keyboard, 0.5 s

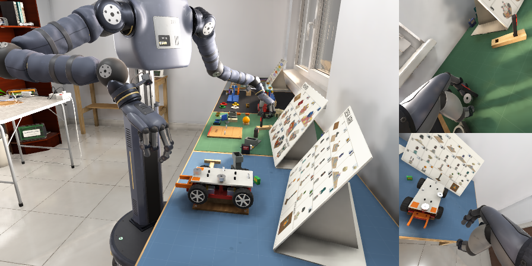R -112 274 624, 0 100 0, 86 0 -51, 36, tips 15 21 124, 24 72 125, 6 72 125, -10 40 66, -21 40 59. L 407 451 1605, 0 100 0, -77 0 64, 30, tips 15 -22 125, 24 -67 126, 7 -68 125, -10 -40 66, -21 -39 60. Base. Camera 1216, 0 33 94, 100 0 0

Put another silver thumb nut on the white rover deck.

R> x1 L> d2 r7 w2 x26 thumb 0 -2 -1 index -1 5 -1 middle 0 7 0
